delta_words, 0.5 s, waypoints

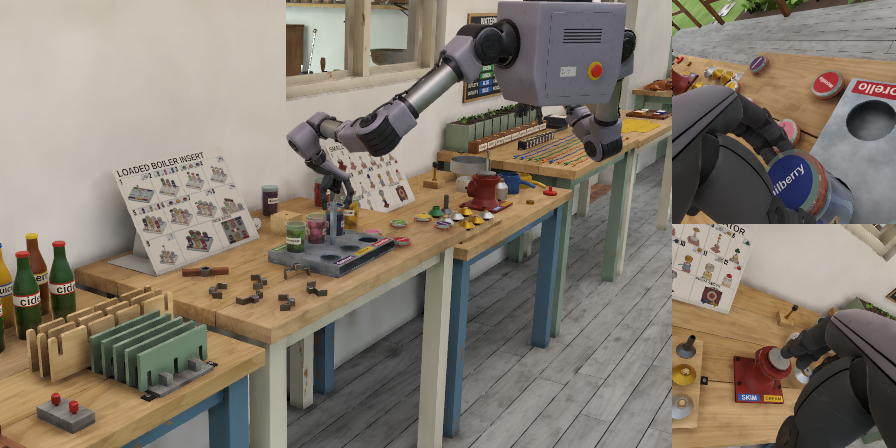R 667 392 2722, -3 100 6, -43 -6 90, 96, tips 15 -12 123, 26 105 124, 5 106 125, -16 106 122, -40 102 103. L 8 589 2256, -1 100 -3, -90 -3 -44, 50, tips 16 -13 125, 23 -78 125, 5 -78 125, -12 -43 55, -28 -40 51. Base. Camera 709, 0 28 96, 100 -2 0

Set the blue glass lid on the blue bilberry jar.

R right 0t500500500 L up 2 open 5t502503500i500496500m500497500r500500500l500501501 B500500500
